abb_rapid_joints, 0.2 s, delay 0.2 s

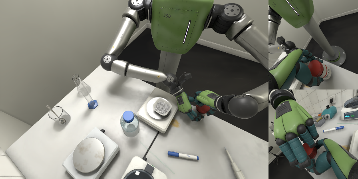R joints 66 13 -99 106 8 -41 141, 417 233 962, -17 85 -50, 99 14 -8, 53, tips 15 14 124, 24 80 126, 6 84 125, -11 43 56, -22 42 51. L joints 67 54 -65 101 115 -101 -90, 416 232 1009, 0 0 -100, 76 65 0, 66, tips 15 -6 124, 24 -87 125, 6 -87 125, -10 -41 64, -22 -39 59. Camera 800 58 1593, -52 -25 -82, -36 93 -5
T_ROB_R: MoveAbsJ [66.5,12.5,-98.6,105.9,8.3,-41.3,141.5], vmax, fine, tool0;
T_ROB_R: g_MoveTo 53.4;
T_ROB_R: Set_thumb [15.0,13.9,124.3];
T_ROB_R: Set_index [23.9,80.1,125.7];
T_ROB_R: Set_middle [6.2,84.4,125.2];
T_ROB_R: Set_ring [-10.6,43.0,56.1];
T_ROB_R: Set_little [-22.3,41.7,50.7];
T_ROB_L: MoveAbsJ [66.7,54.1,-65.0,101.4,115.4,-100.6,-89.9], vmax, fine, tool0;
T_ROB_L: g_MoveTo 65.6;
T_ROB_L: Set_thumb [15.1,-6.1,124.2];
T_ROB_L: Set_index [23.6,-86.9,125.4];
T_ROB_L: Set_middle [5.9,-86.6,125.3];
T_ROB_L: Set_ring [-10.1,-40.8,64.1];
T_ROB_L: Set_little [-21.6,-38.9,58.6];

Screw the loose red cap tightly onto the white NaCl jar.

T_ROB_R: MoveAbsJ [66.4,12.5,-98.6,105.9,8.3,-41.3,141.5], vmax, fine, tool0;
T_ROB_R: g_MoveTo 38.5;
T_ROB_R: Set_thumb [16.6,43.6,117.4];
T_ROB_R: Set_index [21.9,64.3,123.2];
T_ROB_R: Set_middle [6.1,69.3,122.0];
T_ROB_R: Set_ring [-10.8,43.3,56.0];
T_ROB_R: Set_little [-21.8,41.7,51.0];
T_ROB_L: MoveAbsJ [60.8,67.4,-61.3,113.1,110.5,-73.6,-55.5], vmax, fine, tool0;
T_ROB_L: g_MoveTo 65.9;
T_ROB_L: Set_thumb [15.2,-5.5,124.2];
T_ROB_L: Set_index [23.6,-87.1,125.4];
T_ROB_L: Set_middle [7.2,-87.4,125.2];
T_ROB_L: Set_ring [-10.1,-39.8,65.8];
T_ROB_L: Set_little [-20.8,-39.0,59.6];
